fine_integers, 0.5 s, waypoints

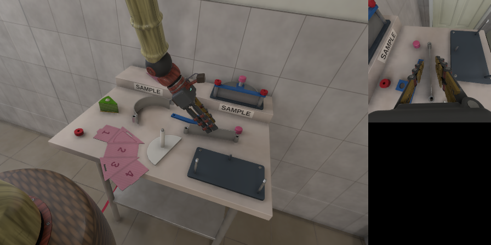R 631 -90 67, 30 -62 -72, -90 -43 0, 35. Camera 111 -290 515, 66 39 -64, 57 -82 8
63107,-8986,6724,21975,-13824,8851,3487

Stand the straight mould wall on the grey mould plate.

63543,-10057,4386,21920,-13737,8888,70
